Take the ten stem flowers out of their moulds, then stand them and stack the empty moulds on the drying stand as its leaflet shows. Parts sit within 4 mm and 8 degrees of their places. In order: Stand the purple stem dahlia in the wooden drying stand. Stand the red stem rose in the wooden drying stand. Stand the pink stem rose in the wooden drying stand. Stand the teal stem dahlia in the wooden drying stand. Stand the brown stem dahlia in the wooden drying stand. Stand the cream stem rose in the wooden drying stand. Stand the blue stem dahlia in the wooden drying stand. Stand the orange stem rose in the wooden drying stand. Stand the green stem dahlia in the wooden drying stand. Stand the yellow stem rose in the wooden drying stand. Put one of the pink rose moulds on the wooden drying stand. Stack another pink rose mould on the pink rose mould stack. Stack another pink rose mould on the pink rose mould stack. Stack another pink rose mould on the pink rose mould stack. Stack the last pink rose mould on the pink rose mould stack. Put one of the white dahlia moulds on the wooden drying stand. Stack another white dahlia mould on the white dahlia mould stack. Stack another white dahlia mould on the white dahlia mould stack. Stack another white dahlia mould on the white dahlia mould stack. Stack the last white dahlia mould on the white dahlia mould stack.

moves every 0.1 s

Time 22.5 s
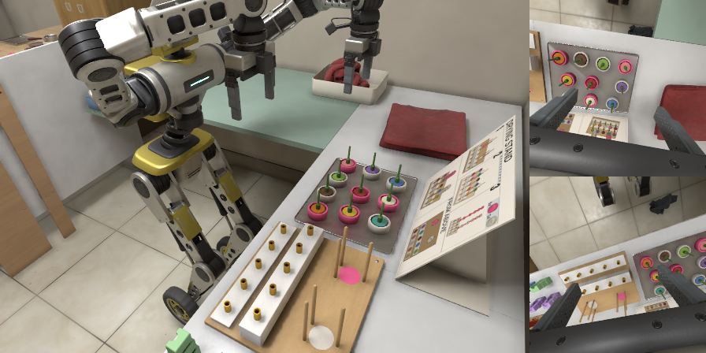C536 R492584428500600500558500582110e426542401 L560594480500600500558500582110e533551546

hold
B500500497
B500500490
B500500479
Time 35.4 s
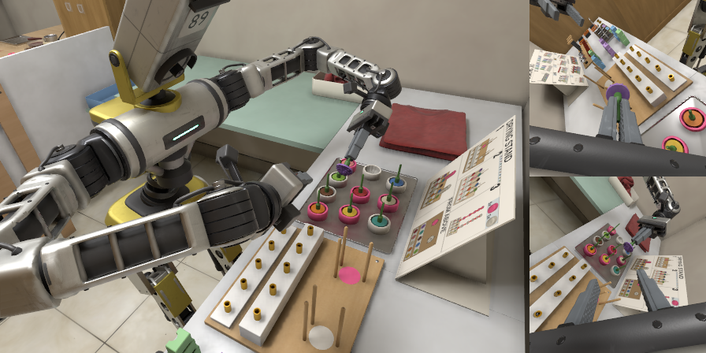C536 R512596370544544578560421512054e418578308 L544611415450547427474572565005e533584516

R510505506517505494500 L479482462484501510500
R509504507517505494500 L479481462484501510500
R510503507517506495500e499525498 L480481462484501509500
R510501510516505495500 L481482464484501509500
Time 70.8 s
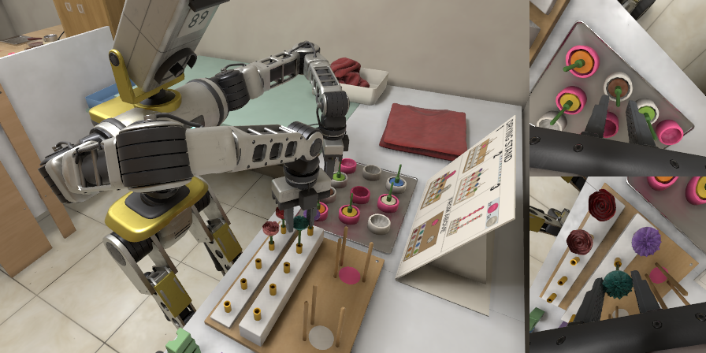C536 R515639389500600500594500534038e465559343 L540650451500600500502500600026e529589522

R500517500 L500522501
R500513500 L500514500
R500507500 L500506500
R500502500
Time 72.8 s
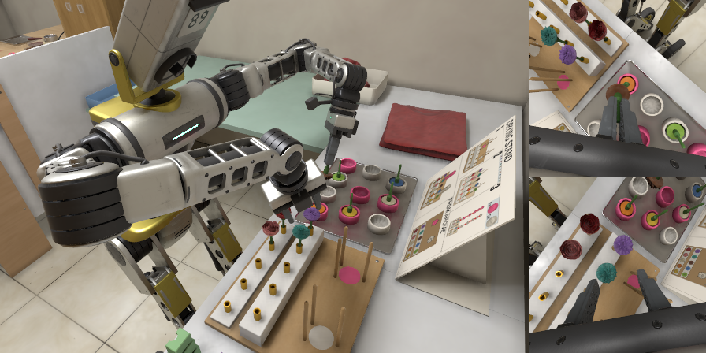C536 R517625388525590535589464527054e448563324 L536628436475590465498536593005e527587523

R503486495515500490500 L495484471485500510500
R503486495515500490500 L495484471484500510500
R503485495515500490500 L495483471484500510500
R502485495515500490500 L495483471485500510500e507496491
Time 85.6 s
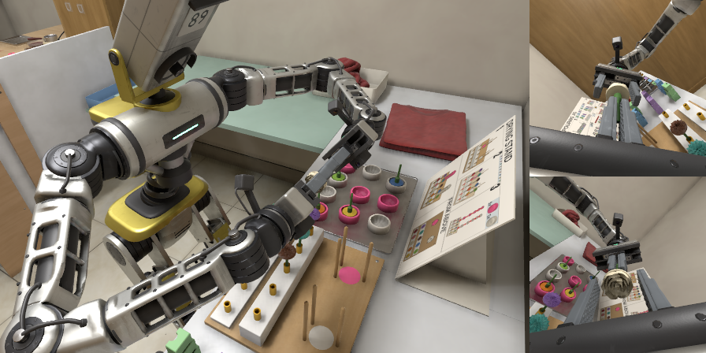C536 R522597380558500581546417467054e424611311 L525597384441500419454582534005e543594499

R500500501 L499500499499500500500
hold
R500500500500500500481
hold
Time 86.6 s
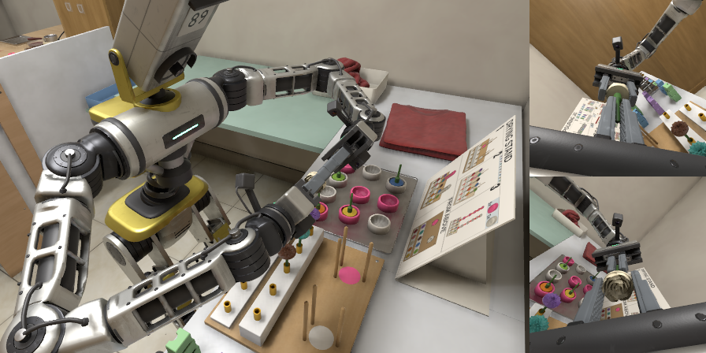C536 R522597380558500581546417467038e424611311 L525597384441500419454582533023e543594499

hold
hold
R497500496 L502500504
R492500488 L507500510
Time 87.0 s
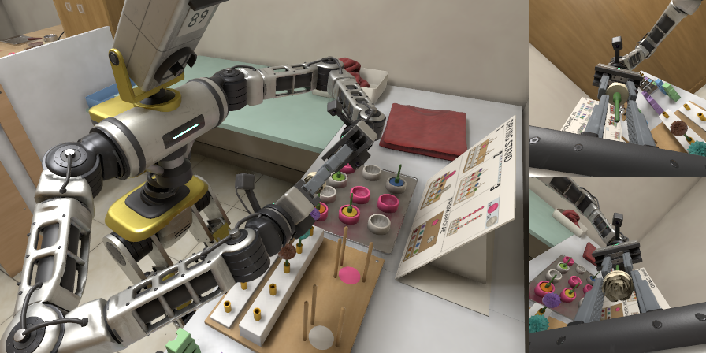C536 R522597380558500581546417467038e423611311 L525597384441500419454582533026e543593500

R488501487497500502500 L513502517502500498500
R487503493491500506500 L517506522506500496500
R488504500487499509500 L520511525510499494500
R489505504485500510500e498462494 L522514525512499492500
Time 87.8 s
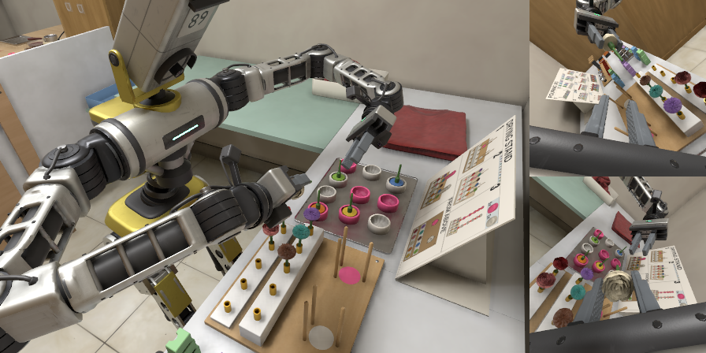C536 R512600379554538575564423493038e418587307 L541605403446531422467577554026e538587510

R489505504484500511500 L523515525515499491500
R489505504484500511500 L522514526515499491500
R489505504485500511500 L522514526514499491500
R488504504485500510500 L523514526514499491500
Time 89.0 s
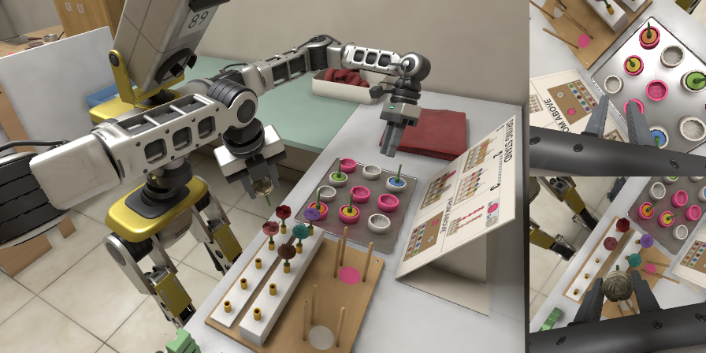C536 R496606383516596522592478532038e435554322 L575625439476590464490535593026e537581510

R488508502485500510500 L524512528514499492500
R488518502486500510500e518486520 L524512528515499492500
R491531501489500508500e519494516 L524512527515500491500
R495544501494500504500 L524512527514500491500
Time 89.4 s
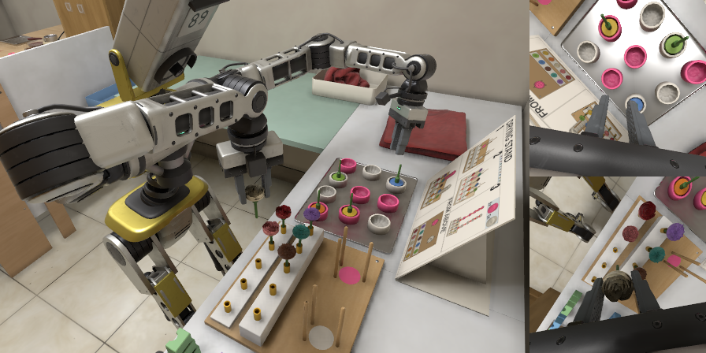C536 R492612384502600503594497534038e443549330 L584630449487597481492518598026e538580508

R498551500 L521517524513499492500
R500550500 L516526519510499494500
R500541500 L511528513507500496500
R500530501e509509502 L505523507503500498500
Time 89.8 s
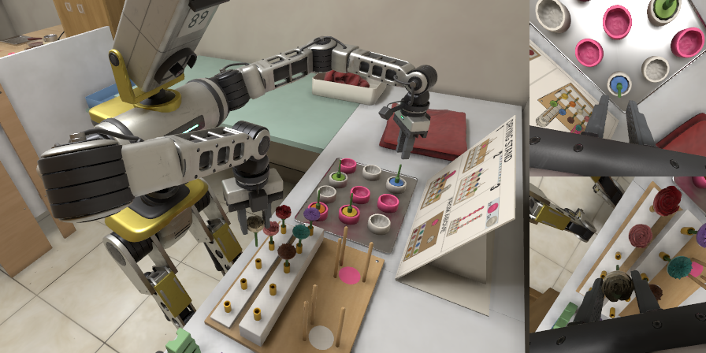C536 R491635384500600500594500534038e450557329 L593640459499600499493501600026e539581506

R500518500e506504503 L501514501
Re502502501 L500506500500500499500
hold
R500499500
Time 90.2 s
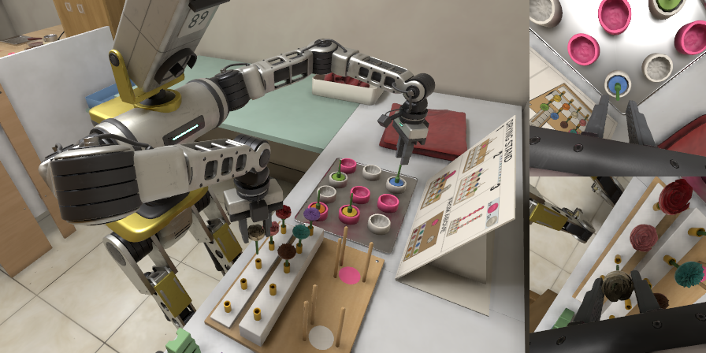C536 R491640384500600500594500534038e451558330 L594644460500600500493500600026e539583506

hold
hold
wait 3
R500509501 L501508500
R501519501 L501516500
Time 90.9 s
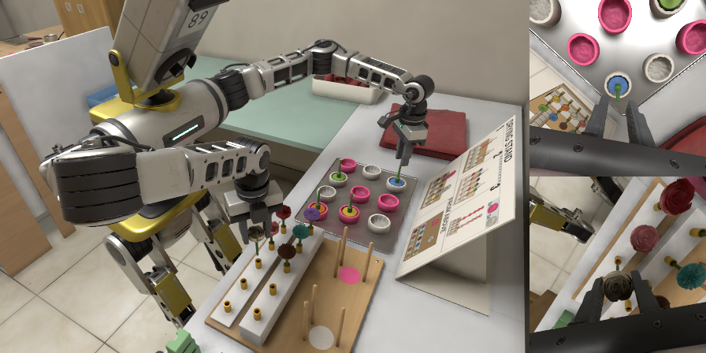C536 R491642384500600500594500534038e452559330 L594646460500600500493500600026e539583506

R501522501 L501524500
R500520500 L500527500
R500517500 L500522500
R500514500 L500514500
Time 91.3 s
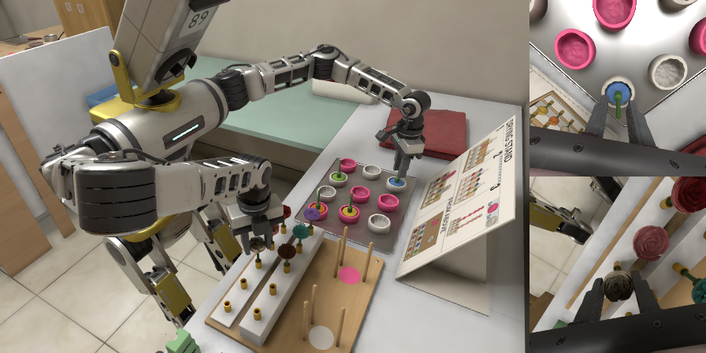C536 R491651385500600500594500534038e455563330 L594656459500600500493500600026e540586505

R500507500 L500507500
R499502500
hold
R500501500500500500515 L500500500500500500480
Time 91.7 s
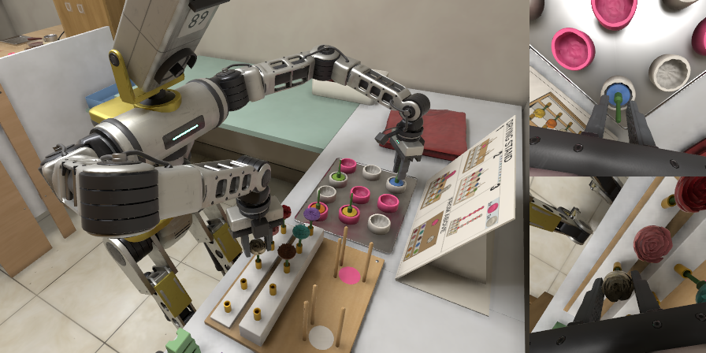C536 R491652385500600500594500534044e456564330 L594657459500600500493500600024e540586505

hold
hold
hold
R500498500 L500498500
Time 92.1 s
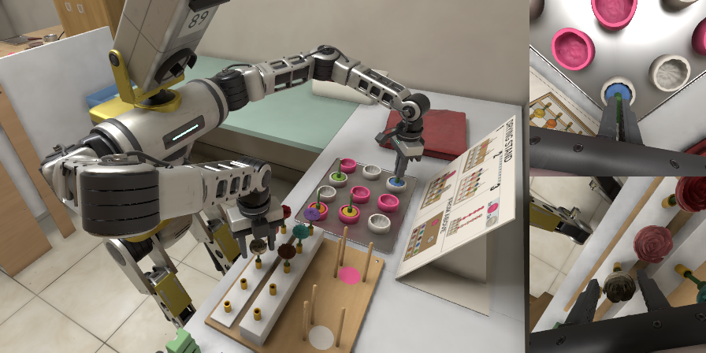C536 R491652385500600500594500534053e456564330 L594657459500600500493500600005e540586505

R500490500 L500490500500500500497
R500480500 L499480499499500501500
R502470500505500497500 L495469494494500504500
R505464501510500493500 L490461488490500506506
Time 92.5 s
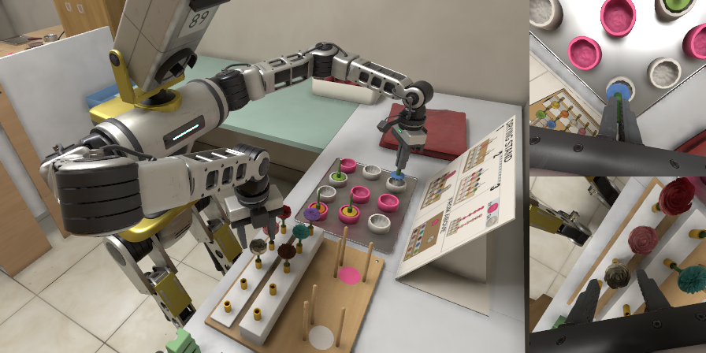C536 R492642385504600505594495534053e452561328 L593647458496600494493506600005e539585506

R507465500513500491500e469495480 L485460482487501508500e496491505
R509468500514500490500 L482463478485501509500e497493504
R511473500515500490500 L479469474484501510500e497497504
R512479500516500490500 L475476471484501510500e497498504
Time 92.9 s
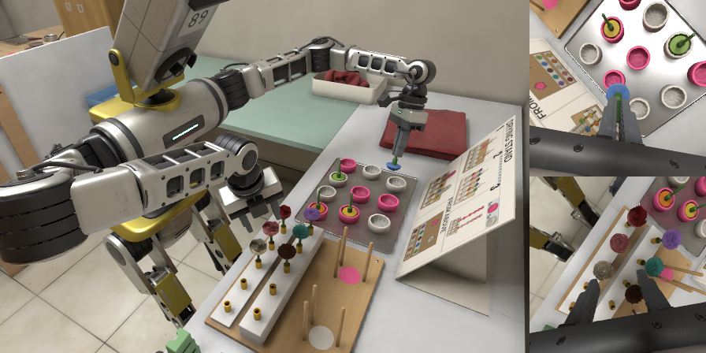C536 R496628385519595526591473530053e438561319 L584632448482594472492527596005e538582508

R513483498516500490500 L473481468484501510500
R514484498515500490500 L471483466484501510500
R514485498515500490500 L471484466484501510500
R513486497515500489500 L471483466484501510500
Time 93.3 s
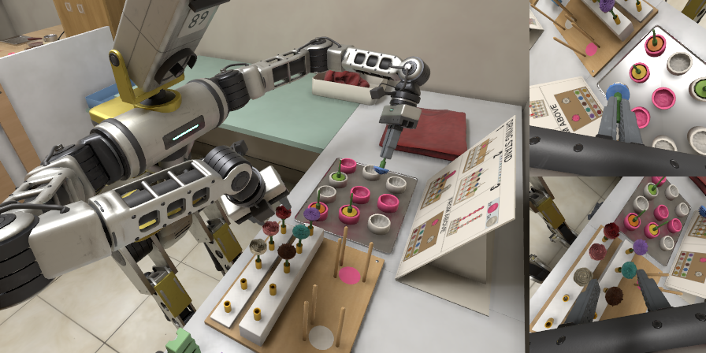C536 R502621384534582547585452522053e429570312 L571624433468581452488547587005e537583510

R513486497515500489500 L471483466484501510500
R514485497515500490500 L471483467484501510500
R514484497515500490500 L472483467484501510500
R513484497516500489500 L472482467484501509500
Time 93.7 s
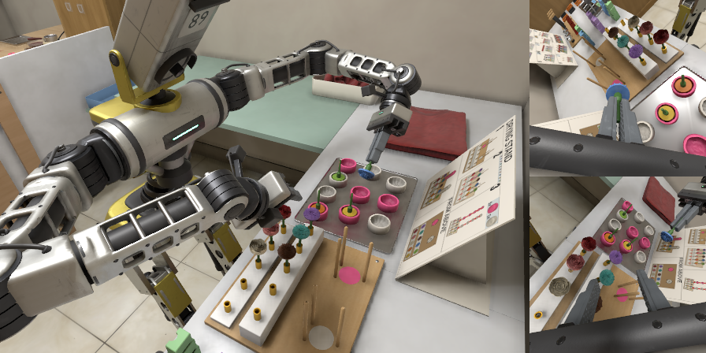C536 R508614382546562564576435509053e422580309 L557616419455562435480564574005e537585511

R513484497516500489500 L472482467484501509500e500502500
R513484496515500490500 L472482468484500510500e501503499
R512484496515500490500 L472482468484500510500e503504496
R512484496516500490500 L472482468484501510500
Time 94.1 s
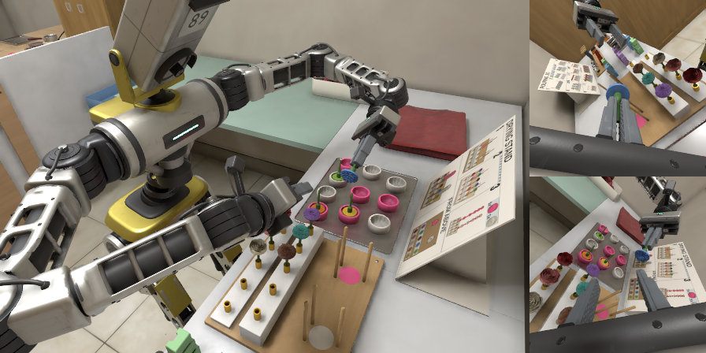C536 R513607380554537575564424492053e419591307 L544608405447537424470576558005e537587510

R512483496516500489500 L472482469484501509500
R512484496515500489500 L473482469484501509500
R511484496514500490500 L474482471485501509500
R510486496513500491500 L476484474486501508500
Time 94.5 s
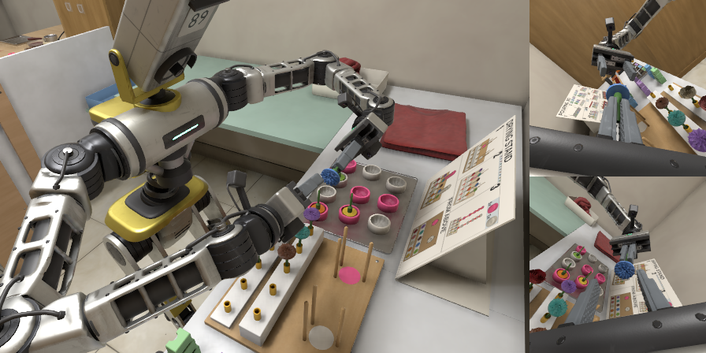C536 R518601378558514580552418477053e419604308 L533601393443514419460581542005e540591505

R508489496510500493500 L482488480489501506500e506507489
R505492498507500495500 L489492487493500505500e504503492
R502496499 L494495494
hold
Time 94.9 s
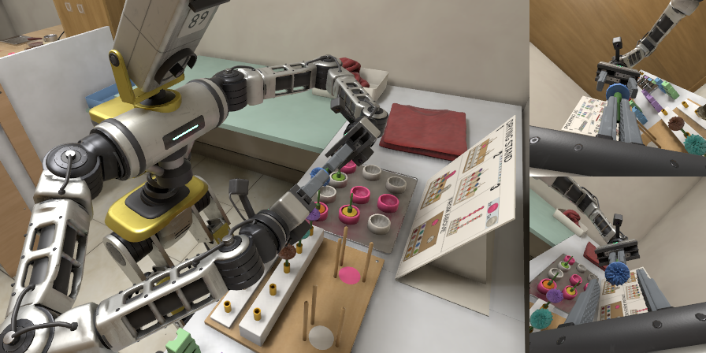C536 R520597377558500581546417467053e421611310 L527597387442500419454582533005e542593502

L500500500
hold
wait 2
R503500504 L498500496
R505500508 L495500493
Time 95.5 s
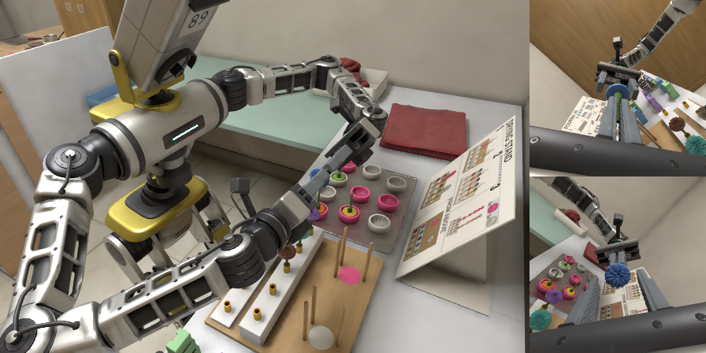C536 R521597378558500581546417468053e421611310 L527597386442500419454582533005e542593501

R505500508e507497501 L495500493
R504499506e505496500 L496500494499500500500
hold
R501500501
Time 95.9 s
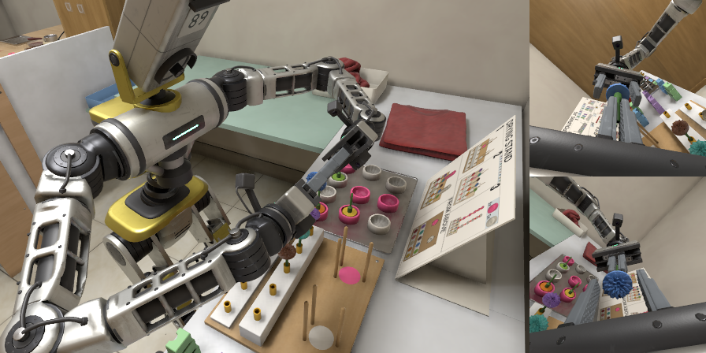C536 R522597380558500581546417468053e424610310 L525597384442500419454583533005e543593499

hold
R500500500501500500481
hold
hold
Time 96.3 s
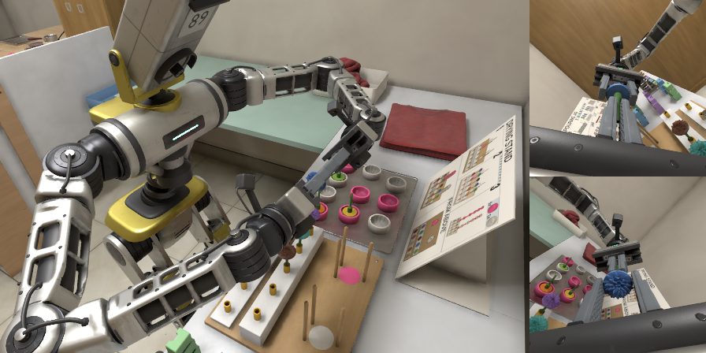C536 R522597380558500581546418467039e424610311 L525597384442500419454583533005e543593499

R500500500
R500500500500500500494 L500500500500500500521
hold
hold
hold
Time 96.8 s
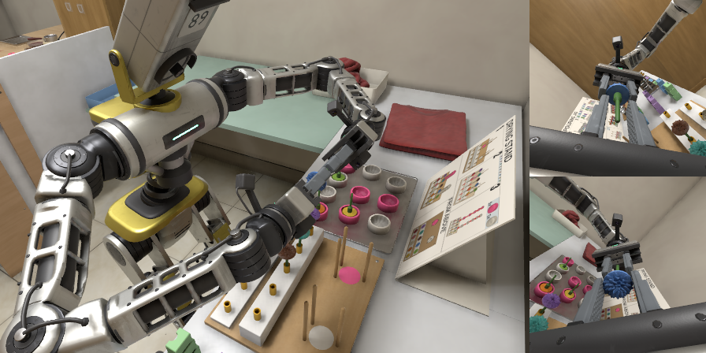C536 R522597380558500581546418467039e424610311 L525597384442500419454583533026e543593499

R497500496 L502500504
R491500487 L507500511
R488501485496500502500 L509503517503500498500
R490503488490500506500 L507508519508500495500
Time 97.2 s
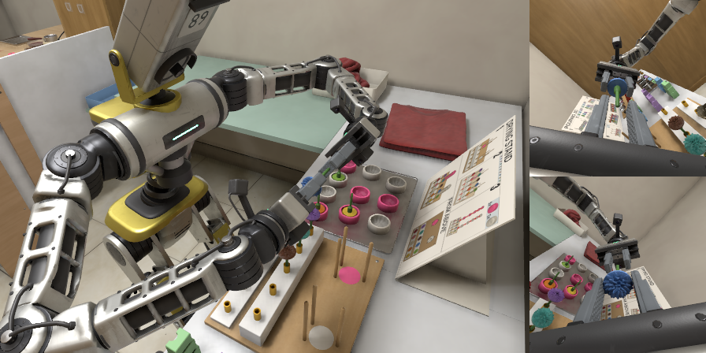C536 R519597376558502581547417469039e419609310 L528598388442502419455583534026e542593502

R492505493486500509500 L504512518512500492500
R492506495485500511500 L501515516514501491500
R493506495484500511500 L499516515514501490500
R493505495484500511500 L499516515514500490500
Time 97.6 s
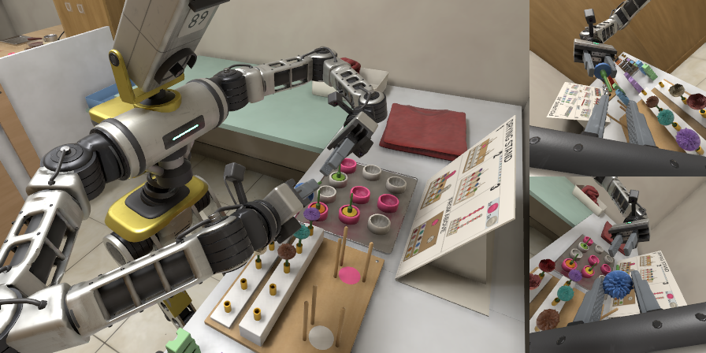C536 R516600374556529578560421487039e418595307 L529604395443525422467580550026e539588508

R493505494484500511500 L500516516515500490500
R492505494484500511500e502470501 L500516516515500490500
R492505495484500511500 L500515516515500490500
R492505495484500511500 L500515516515500490500
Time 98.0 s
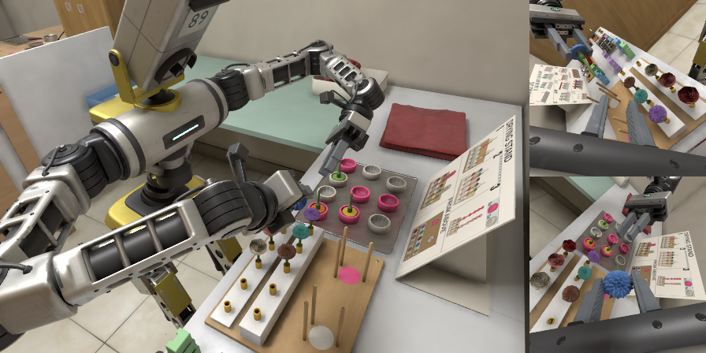C536 R512602371548556567573432504039e419583308 L529611402450551430479571567026e537584510

R492505494484500511500 L500515517515500490500e497489502
R492504494484500511500 L500515517514500491500
R492504494484500511500 L501514517514500490500
R492504494484500510500 L501515517515500490500
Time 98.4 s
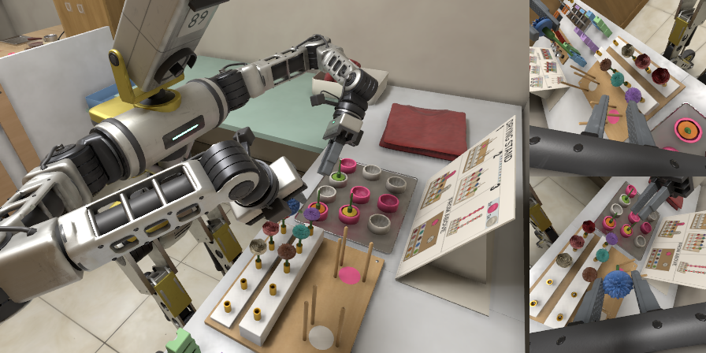C536 R509604369538576553582446517039e424573310 L529617409458569441488560579026e536581512

R491504493484500510500 L500514517515500490500
R491504493484500511500 L501514517515500490500
R492503493484500511500e514478513 L501514518515500491500
R492503493484499511500 L501514518515500491500
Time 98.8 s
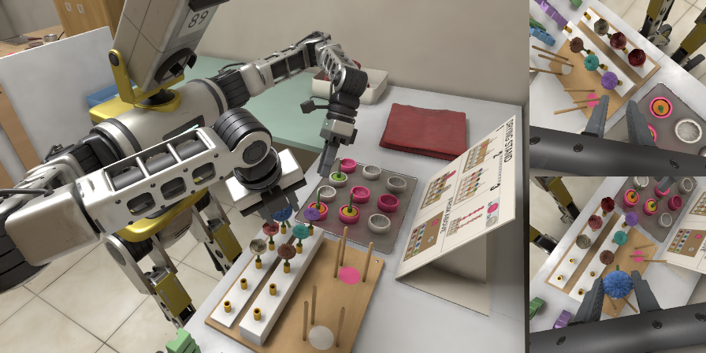C536 R505606365522593530591469529039e429564315 L530624418472588461496539592026e536578511

R491502493484500511500 L501513518515501490500
R491502493484500511500 L501512517515501490500e503490493
R491512493486500510500 L501513518515500490500e503490492
R493529494488500508500 L501513518514500490500e503492491
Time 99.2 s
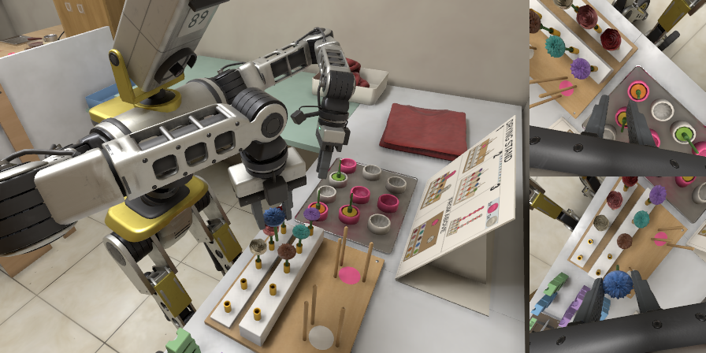C536 R501608362505600508594492533039e436558320 L531630426487598482501518598026e537575508

R495542496491500506500 L501517517513500491500e503494492
R498547498 L502526515512500492500
R499542500 L501529510508500495500
R500531500 L500524504504500498500
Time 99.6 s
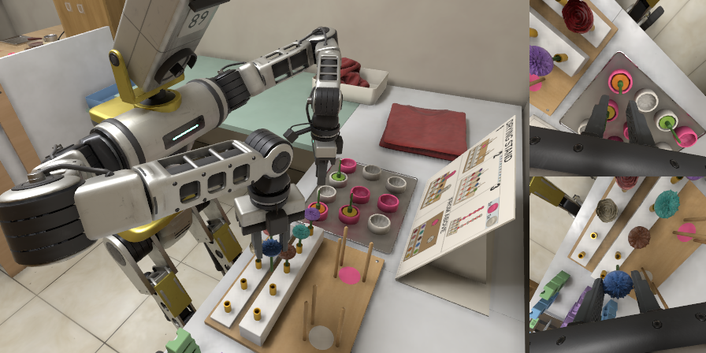C536 R499625361500600500594501534039e441563320 L531638432499600498503502600026e539574504

R500518501 L500515501
R500507501
hold
R500500500 L500500500
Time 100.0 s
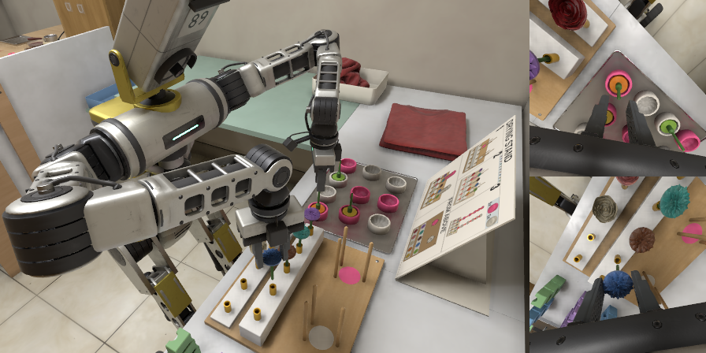C536 R499632361500600500594500534039e442566319 L531644432500600500503500600026e540575503

hold
R500505500 L500505500
R500514500e503502501 L500512501
R500520501 L500520501
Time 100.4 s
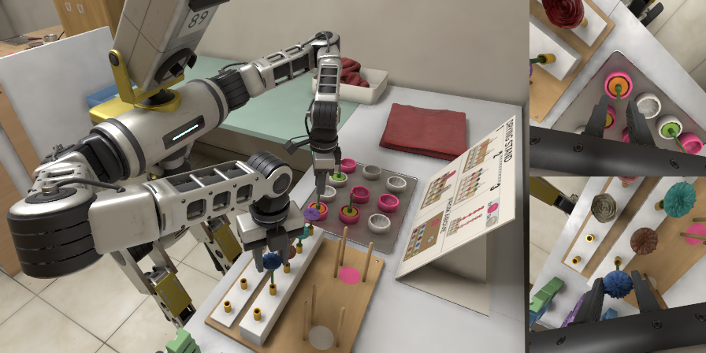C536 R499636361500600500594500534039e442566319 L532647432499600500502500600026e540576503

R501520501 L500526500
R500518500 L500525500
R500515499 L500518501
R500511500 L500510501
